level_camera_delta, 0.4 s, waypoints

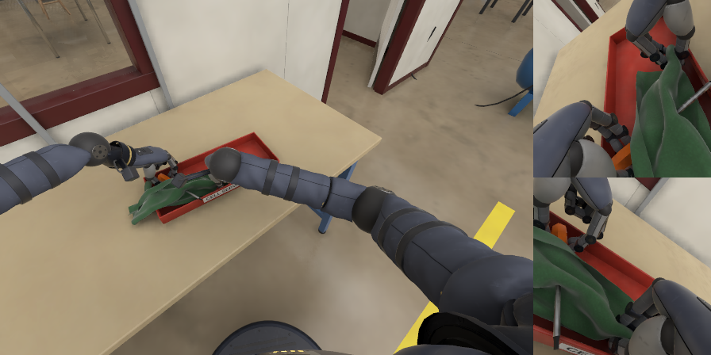R -142 559 423, -2 100 5, -40 -5 91, 0, tips 14 35 125, 21 50 125, 3 49 126, -12 47 121, -28 88 110. L -296 556 431, 2 100 0, -62 1 -78, 23, tips 15 -26 124, 24 -64 126, 6 -64 125, -10 -40 66, -22 -39 60. Base. Camera 586, 0 79 62, 100 0 0

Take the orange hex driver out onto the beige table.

R500500501501500501500t503521492i498488496m502492496r500500500l500501500 L500502500501500501483t501498500i500505499m500504500r500500500l500500500 B500500500
